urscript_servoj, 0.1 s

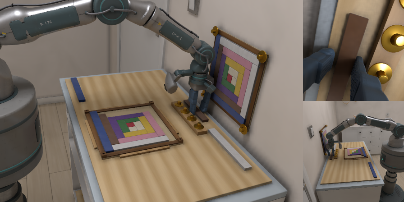R joints 7 68 54 0 57 -97, 759 -94 824, 1 0 -100, -100 1 -1, 33. Torso joints 200. Base. Camera 172 -997 1446, 35 80 -49, 93 -37 6
servoj([0.1282, 1.1896, 0.9402, 0.0004, 1.0020, -1.6915])
rq_move(163)
set_torso([0.200])
set_base([0.000, 0.000, 0.0000])

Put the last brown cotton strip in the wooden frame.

rq_move(200)
set_base([0.000, 0.000, -0.0001])
